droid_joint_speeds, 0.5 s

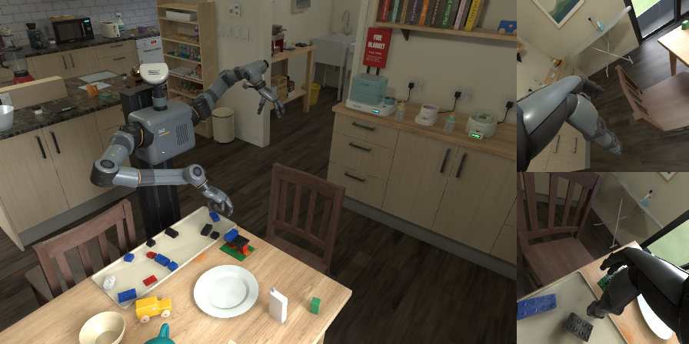R joints 68 70 -88 131 36 -52 72, 504 -75 122, -1 0 -100, 90 43 -1, 75, tips 17 1 124, 28 92 125, 6 93 124, -13 41 67. L joints 97 125 -70 115 -80 78 -151, 432 378 433, 1 0 -100, -97 -26 -1, 96, tips 17 13 122, 29 -106 123, 6 -107 125, -18 -107 121. Torso joints 608. Base. Camera 1450 -943 1106, -54 66 -52, 77 64 0

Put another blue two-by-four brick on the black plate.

[-0.21, -0.58, -0.09, 0.13, -0.38, -1.28, 1.36, 0.22, 0.000, 0.000, 0.000, 0.000, 0.000, 0.000, 0.000, 0.000, 0.000, 0.000, 0.000, 0.000, 0.00, 0.00, 0.00, 0.00, 0.00, 0.00, 0.00, 0.00, 0.000, 0.000, 0.000, 0.000, 0.000, 0.000, 0.000, 0.000, 0.000, 0.000, 0.000, 0.000, -0.001, 0.000, 0.000, 0.000]
